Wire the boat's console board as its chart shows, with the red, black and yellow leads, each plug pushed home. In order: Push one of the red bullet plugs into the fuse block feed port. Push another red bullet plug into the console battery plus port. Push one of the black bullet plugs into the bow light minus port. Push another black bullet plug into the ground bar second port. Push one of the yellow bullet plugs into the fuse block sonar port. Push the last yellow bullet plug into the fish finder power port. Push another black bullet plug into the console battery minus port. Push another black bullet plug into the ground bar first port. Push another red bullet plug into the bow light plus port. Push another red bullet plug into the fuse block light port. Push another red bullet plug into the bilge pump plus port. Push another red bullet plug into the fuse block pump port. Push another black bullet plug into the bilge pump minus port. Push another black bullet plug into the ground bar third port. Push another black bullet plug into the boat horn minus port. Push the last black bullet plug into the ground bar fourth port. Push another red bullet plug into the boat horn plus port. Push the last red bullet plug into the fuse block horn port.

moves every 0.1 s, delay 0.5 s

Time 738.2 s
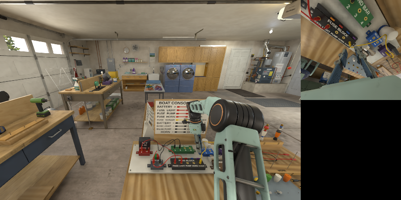C520 R580629387524596485553500585030e555535315

R515498507497487488500
R518498509498489490500
R523498511499492493500
R526498512500495496500
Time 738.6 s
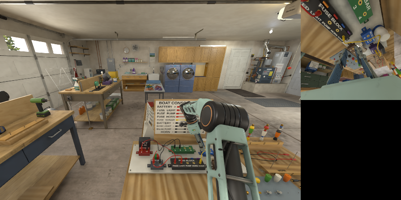C520 R586628390543589484536500593030e551537318

R524498511500498498500
R518499508500499499500
R511500504
R504499501
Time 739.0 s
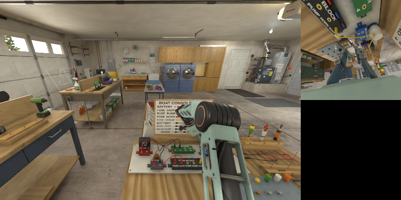C520 R592627393560579490517500599030e547538319

hold
hold
hold
hold
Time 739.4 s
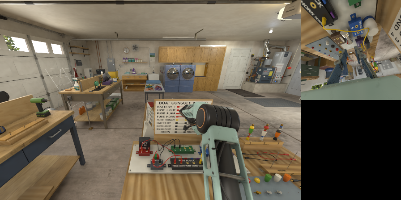C520 R602627398563577492513500599030e550541322

B500498500
B500495500
R501500500 B500492500
B500490500
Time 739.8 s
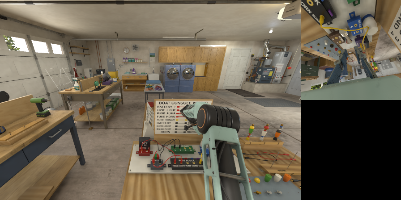C520 R603626398564577492512500599030e550541322

B500488500
B500486500
B500483500
B500481500
B500479500
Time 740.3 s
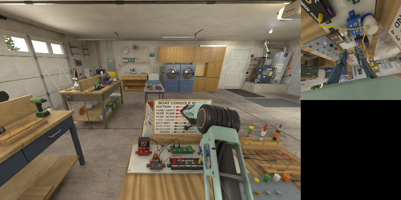C520 R603626398564577492512500599030e550541322

B500477500
B500475500
B500473500
B500471500
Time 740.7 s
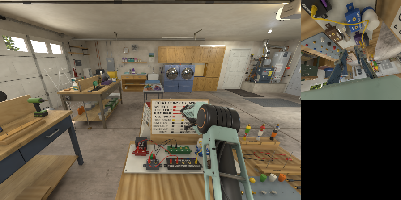C520 R604626398564577492512500599030e550541322

B500470500
B500468500
B500467500
B500465500
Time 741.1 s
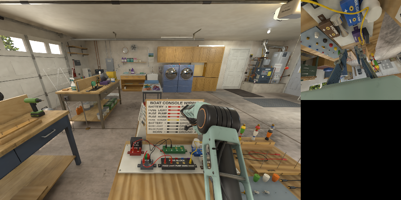C520 R603626398564577492512500599030e550541322

B500465500
B500464500
B500462500
B500461500
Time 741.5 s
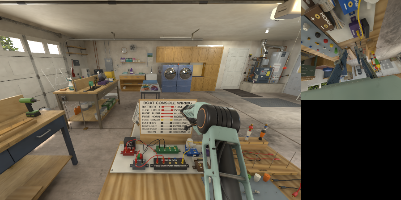C520 R603626398564577492512500599030e550541322

B500461500
B500461500
B500462500
B499460500
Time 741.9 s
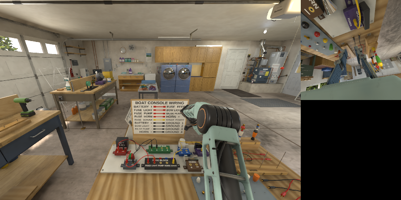C520 R604626398564577492512500599030e550541322

B499461500
B500460500
B500462500
B500461500
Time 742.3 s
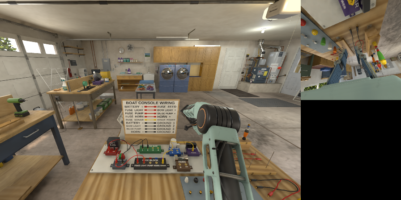C520 R603626398564577492512500599030e550541322

B500462500
B500463500
B500465500
B500466500
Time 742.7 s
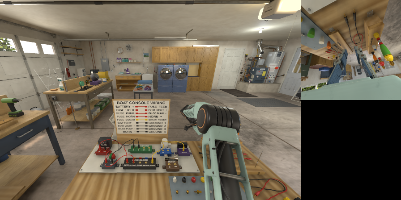C520 R603626398564577492512500599030e550541322

B500467500
B500467501
B500469500
B500471500
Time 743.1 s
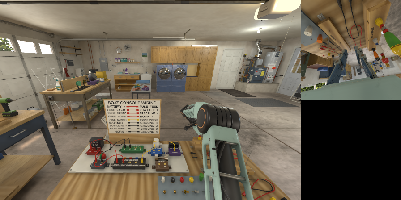C520 R603626398564577492512500599030e550541322

B500473500
B500474500
B500476500
B500478500
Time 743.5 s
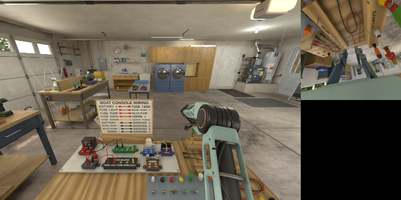C520 R603626398564577492512500599030e550541322

B500481500
B500483500
B500485500
B500487500
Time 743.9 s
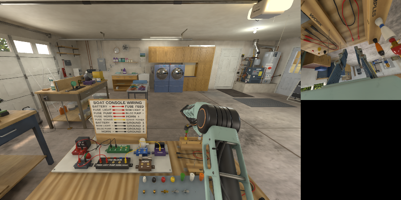C520 R603626398564577492512500599030e550541322

B500490500
B500492500
B500494500
hold
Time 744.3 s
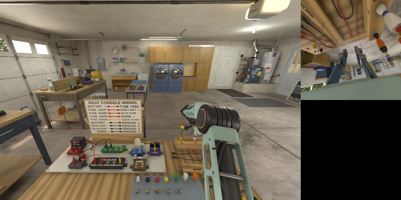C520 R603626398564577492512500599030e550541322

hold
hold
R501505500500500498500
R502512499500500497500
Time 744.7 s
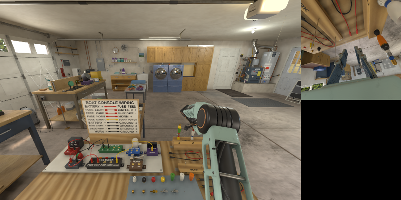C520 R603626398564577492512500599030e550541322

R503523498499500494500
R505532497499501491500
R505540497499501489500
R504541497499500490500
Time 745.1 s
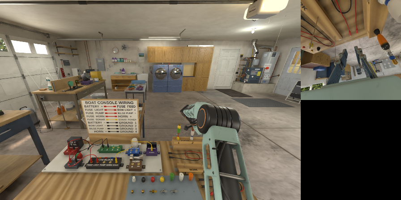C520 R603626398564577492512500599030e550541322

R503536498499500493500
R502527499499500496500
R501517500500500498500
R500509500
